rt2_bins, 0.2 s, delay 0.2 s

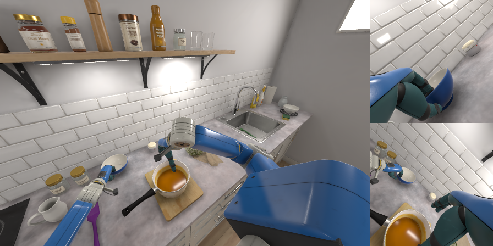R 473 -187 284, 0 0 -100, 100 0 0, 96, tips 15 -12 123, 21 106 124, 4 106 125. L 744 49 50, 49 -18 -86, -80 29 -52, 9, tips 15 -34 125, 21 -58 126, 4 -58 126. Base. Head -33 31. Camera 129 -50 685, 71 -47 -52, -55 -84 0

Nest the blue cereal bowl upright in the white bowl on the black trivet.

0 128 128 128 128 128 128 0 128 128 128 128 128 128 128 128 128 128 128 128 128 128 128 255 131 107 116 127 141 121 128 135 124 128 128 128 128 128
